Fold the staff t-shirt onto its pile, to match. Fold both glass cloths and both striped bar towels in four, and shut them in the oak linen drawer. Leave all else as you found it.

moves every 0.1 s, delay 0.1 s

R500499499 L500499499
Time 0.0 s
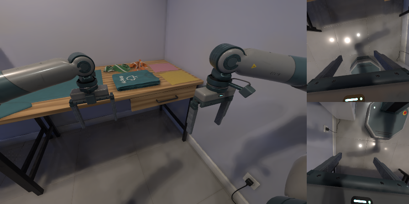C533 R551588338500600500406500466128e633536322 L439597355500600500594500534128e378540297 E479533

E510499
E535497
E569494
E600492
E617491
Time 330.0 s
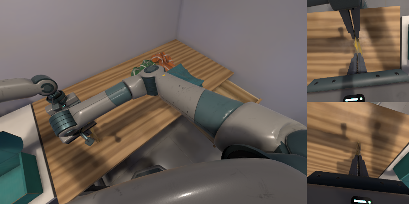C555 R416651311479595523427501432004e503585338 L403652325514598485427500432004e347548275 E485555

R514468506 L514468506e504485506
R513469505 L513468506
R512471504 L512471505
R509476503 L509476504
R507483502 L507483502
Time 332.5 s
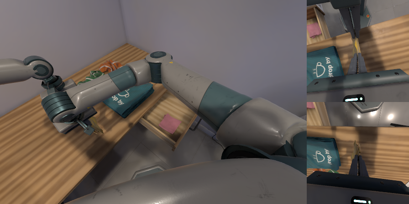C555 R421635313479595523427500432004e505575342 L408636328514598484427499432004e347540276 E485555

B502480488
hold
hold
hold
hold
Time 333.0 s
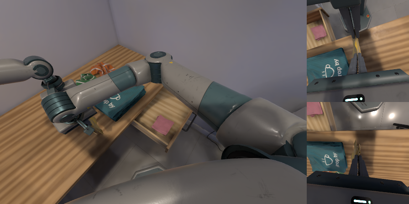C555 R422636313479595523427501432004e507575343 L408636328515598485427500432004e349540277 E485555

hold
hold
hold
hold
hold
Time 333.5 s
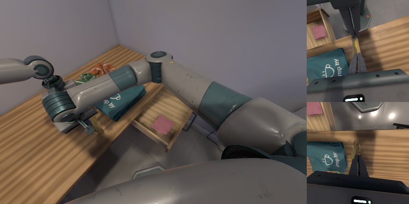C555 R421635313479595523427501432004e506575343 L408636328514598484427500432004e348540277 E485555

hold
hold
hold
hold
R501499499 L501499499
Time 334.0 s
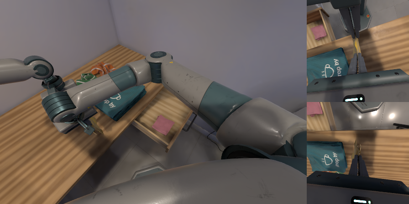C555 R422636313479595523427501432004e507575343 L409636328514598484427500432004e349540277 E485555

hold
hold
hold
hold
hold
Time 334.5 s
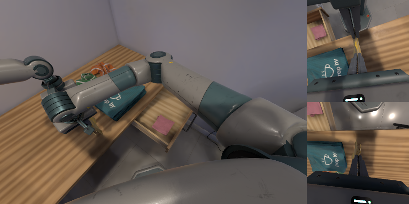C555 R421636313479595523427501432004e507575343 L409636328514598485427500432004e349540277 E485555

R506498500 L506498500
R512497501500499500500 L511497501500499500500
R521496503 L520496503
R528495505500498500500 L527495505500498500500
R534495507 L533494506
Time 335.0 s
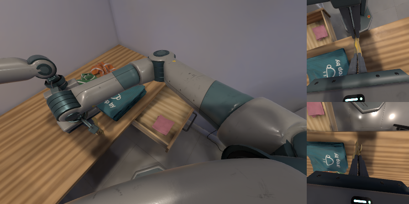C555 R427635314479595523428501431004e512574346 L414635329515598485428500431004e351540280 E485555

R537494508500498500500 L536494507500498500500e517496524
R538495509500498499500 L536495508500497500500
R538495509500498499500 L536496508
R538497510499498499500 L536496509500497500500
R538498510499498499500e539501511 L536497510
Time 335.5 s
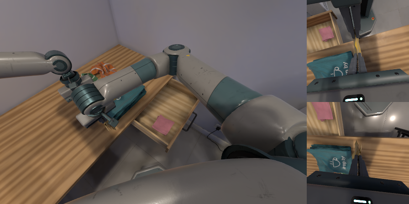C555 R443633318478595522430501428004e527572352 L429633333515598485430499428004e359538291 E485555

R538498511500498500500 L537498511501498500500
R537499512500498500500 L537499511501498500500
R537499512500498500500 L536499511501498500500e525500525
R537499512500498499500 L536499512500498500500e525499524
R537499513500498499500 L536499513500498500500e528500525
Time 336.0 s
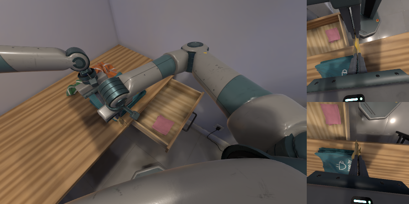C555 R459633324477595522433501426004e545572356 L445633338515598486433500426004e369538301 E485555

R537499514 L536499513500498500500e528503524
R537499514500498500500 L535499513501498500500e529503523
R536499514500498500500 L535499514501498500500e528503521
R536499514500498500500 L535499514501498500500e530502521
R536499515 L535499514500498500500
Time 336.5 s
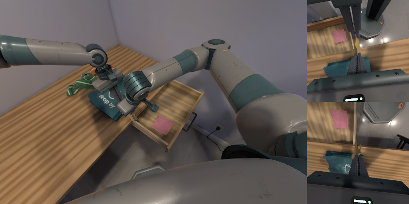C555 R475632330477595521435501424004e564571356 L460633344516598486435500424004e382538311 E485555

R536499515500498500500 L534499515500498500500
R535499516 L534500515
R535499516500498500500 L534500515501498500500
R534500516500498499500 L533500515501498500500e532503516
R534501516 L533501515501498500500
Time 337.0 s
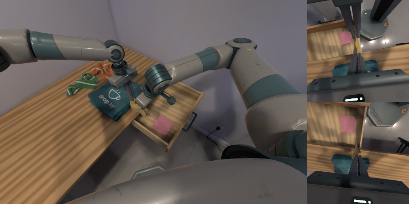C555 R490633338476595520438501422004e586568353 L475634351516598486437499422004e395540319 E485555

R534501516500498500500 L533501516501498500500
R534501516 L533502516
R534502517500498500500 L532502516501498499500
R533502517 L532503516e532509511
R533502517500498499500 L532502517501498500500e536508511
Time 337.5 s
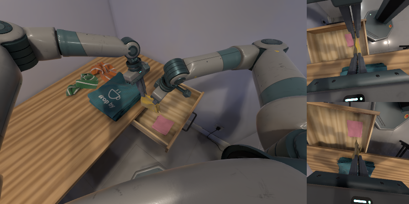C555 R505634345475595519440501420004e605566345 L490635358517598487440499420004e409543324 E485555

R533502518 L532502517501498500500e537507510
R533503518500498500500 L531503517e537510509
R531503517 L529503516500498500500e535511507
R528502516500498500500 L527503515500498500500e534512506
R522502512 L521502512501498500500e527508504
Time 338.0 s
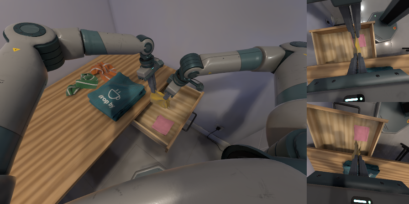C555 R520635353475595519442500419004e620563336 L504636366517598487442499419004e425546328 E485555

R515501509 L515501509
R508500504
hold
hold
L499499499
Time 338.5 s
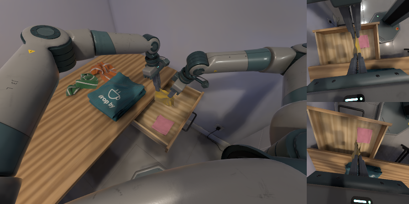C555 R524636356475595518443501418004e624562333 L508637368517598488442500418004e429547329 E485555

hold
hold
L500500498
R499503498e499503501 L499503498e503506500
R499510498e500510500 L499510498e502513500
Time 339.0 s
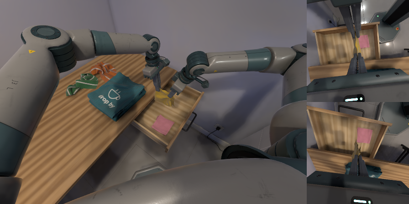C555 R524636356475595518442501418004e624562333 L508637368517598488442500418004e430548329 E485555

R499517499e500517500 L499517499e502520500
R500524499e500522500 L499524499e503526500
R500527499e500526500 L499527499e503530500
R500527499e500527500 L499527499e502530500
R499525499e500527500 L499525499e502528500
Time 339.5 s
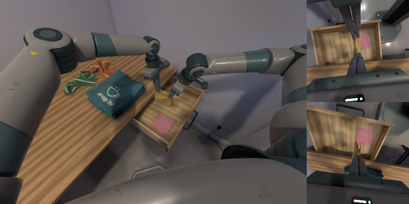C555 R524638356475595518443501418004e624563333 L508639368517598488442500418004e430549329 E485555

R499522498e500524500 L499522499e502526500
R499519498e499521501 L499519499e502523501
R499521498e499523501 L499521499e502525501
R500524498e500525500 L499524499e502527500
R500523499e500525500 L499523499e502526500
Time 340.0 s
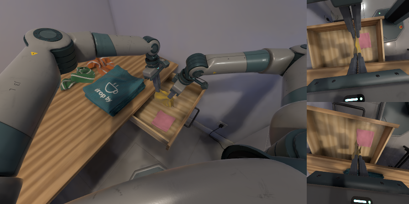C555 R524638356475595518443501418004e624563333 L508639368517598488442500418004e430549329 E485555

R500522499e500524500 L499522499e502525500
R499523499e500525500 L499523499e502526501
R499521498e499522501 L499521498e502525501
R499522498e499523501 L499521499e502526501
R500522498e500524500 L499522499e502526500
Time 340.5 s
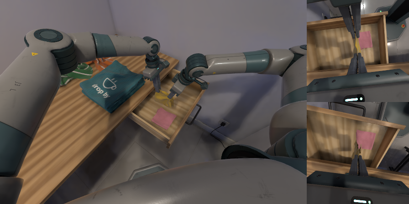C555 R524638356475595518442501418004e624563333 L508639368517598488442500418004e430549329 E485555

R500521499e500524500 L499522499e502525500
R500516499e501521500 L499517499e502521500
R500510499 L499509499
hold
hold
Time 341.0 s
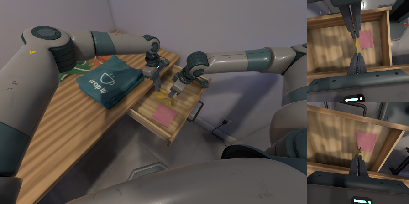C555 R524636356475595518443501418004e624562333 L508637368517598488442500418004e429548329 E485555

hold
hold
hold
hold
hold
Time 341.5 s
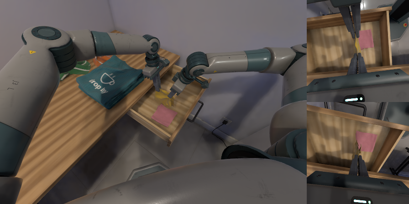C555 R524636356475595518443501418004e624562333 L508638368517598488442500418004e430548329 E485555

hold
hold
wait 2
R504499499501500499500 L504500499501500499500
R509500499502500499500 L508501500502500499500
R516502499503500498500 L515503500503500498500
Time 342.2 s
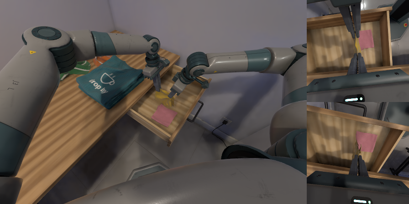C555 R525636356476595519443502418004e625562332 L509638368518598488442501418004e430548329 E485555

R521505498504500497500 L519505500504500497500
R523508497505500496500 L521507498506500496500
R521510496506500495500 L518509497507499496500
R516512495506500494500 L513511497507500495500
R511513494507500494500 L508514496507500495500e493507499
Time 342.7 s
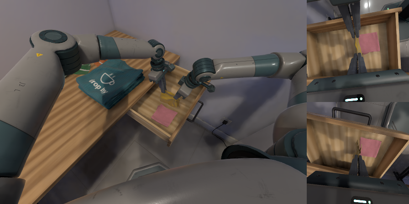C555 R534640356480594527443511419004e630564327 L518642368523597496443510419004e432551329 E485555

R504516491507500494500 L501517493507500495500
R499519488508500494500 L496519490508499495500
R495520486508500493500 L493519488509499494500
R493521484508500493500 L490520486508500494500e476505496
R491519484507500494500 L489519485507500495500
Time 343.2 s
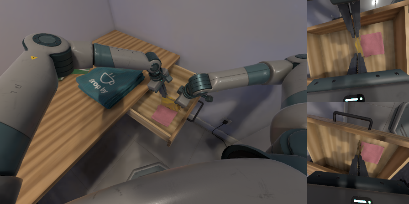C555 R534648352489592537445525421004e624571331 L518650364532595507445524420004e424553328 E485555

R490518483506500495500 L487517484506500496500
R489517482505500496500 L487516484506500497500
R489516482505500496500 L486515484505500497500
R489516483504500496500 L486515483505500497500
R489516483504500497500 L486516483504500497500
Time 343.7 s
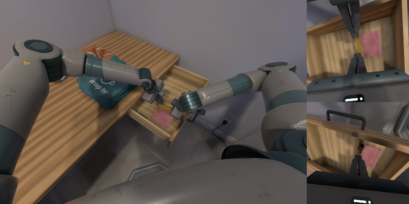C555 R529657345494589545447535423004e614583335 L513658357537592514446534423004e416557326 E485555

R489516483503501497500 L487516484504500497500
R489517483503501497500 L487516485
R489517483503500497500 L487517485503499498500
R490518484503500497500 L487517485503499498500
R490518484 L487517485
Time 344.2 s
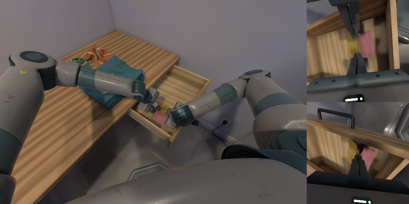C555 R524664339497587549448540425004e604594337 L508666351541589519448540425004e408565323 E485555

R490518484502500498500 L487517485503500499500
R490517485502500498500e477519502 L488517486503500499500
R491516486502500498500e474511508 L489516487
R493512489e475502511 L491512490
R495508492e479497510 L493508493501500500500
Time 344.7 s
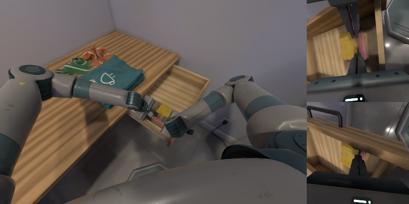C555 R520671333499586552449544426004e594600339 L504672345542588521448543426004e402573320 E485555

R498504494500500499500e487496507 L495504496
L497502497501499500500
R500500498
L498499500
hold
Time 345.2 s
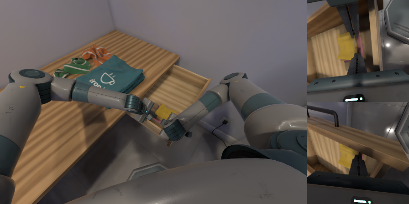C555 R520672332499586552449544426004e591599340 L503674344543588522449543426004e400575319 E485555

R500499499500500500510 L498499500500500500510
R499499497499500501505 L497498498499500501505
R497498496497500502509 L497498496497500502504
R496498494495500503500 L496497494495500504500e510482508
R495497493494500504506 L495497493494500505504e512480509
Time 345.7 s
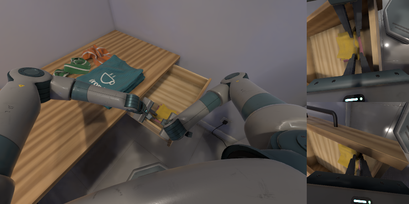C555 R519672331498587549448541425018e592598340 L502673343541589519448540425018e402572320 E485555

R495497492493500505500 L495497492493500505500e514477510
R495496492492500506500 L494496491491500506500e516476510
R494494492490500507500 L495494492490500507500
R495491493490500508500 L495492493489500508500
R497489496490500507500 L497489495490500507500
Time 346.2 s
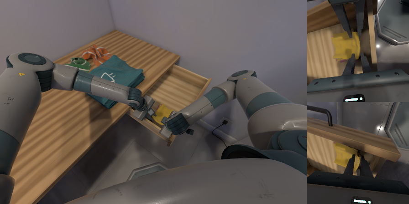C555 R517670328489592537445526421022e599594340 L500672340532595507445524420022e409561324 E485555

R499488498492500506503 L499487498492500506503
R499490499495500504500 L500490498
L500494499
hold
L499499499
